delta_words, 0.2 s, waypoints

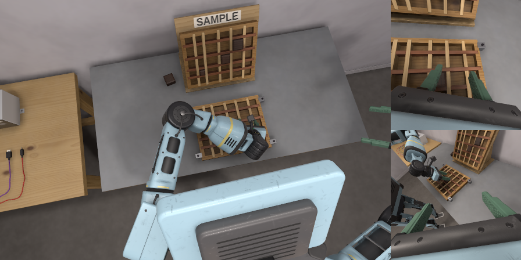R 588 763 192, -75 58 31, 41 3 91, 110. L 231 1009 265, 4 75 66, 100 0 -6, 58. Base. Camera 1113, 0 98 22, 100 0 0

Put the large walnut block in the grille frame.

R right 0 L left 14 up 1 away 9 cw 3 open 3 B500500500
